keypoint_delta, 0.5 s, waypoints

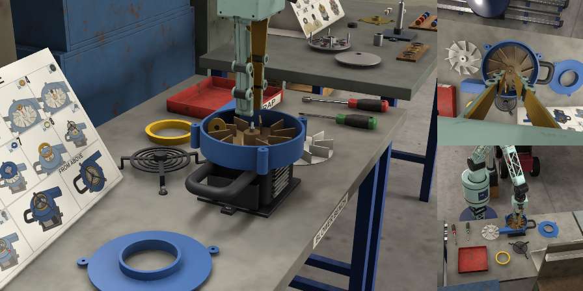R 60 410 1153, 0 100 0, -48 0 -88, 29. Base. Camera 603, 0 40 92, 100 0 0

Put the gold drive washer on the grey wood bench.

R447524526494500503508500497 B500500500
